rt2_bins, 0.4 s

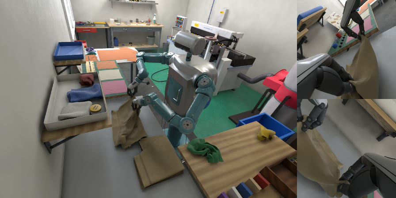R 457 -159 132, 8 1 -100, 98 17 8, 0, tips 16 34 124, 22 49 125, 3 47 124. L 479 34 133, 9 -10 -99, -54 83 -13, 0, tips 16 -38 126, 22 -52 126, 6 -51 126. Base. Camera 755 819 860, -35 -73 -59, -92 38 7

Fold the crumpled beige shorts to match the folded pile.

0 98 119 101 127 130 147 255 128 128 128 128 128 128 128 128 128 94 120 101 131 135 130 255 128 128 128 128 128 128 128 128 128 128 128 128
